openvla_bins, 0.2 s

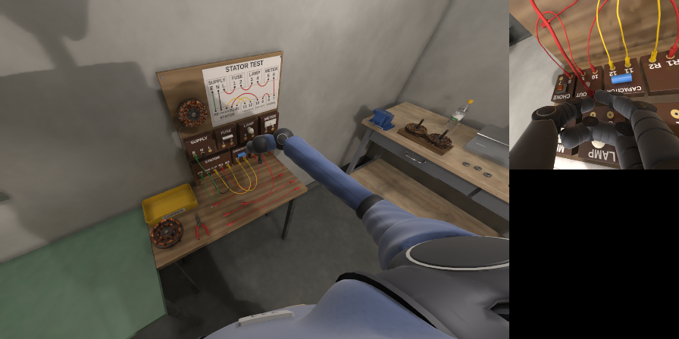R 4 -121 1037, -8 -7 99, -99 8 -8, 0, tips 0 -10 173, 15 9 173, -15 -25 120. Base. Head -20 45. Camera 930, 0 -70 -72

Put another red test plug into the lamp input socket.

118 116 139 128 125 122 0 128 128 128 128 128 128 128 128 128 128 128 128 128 128
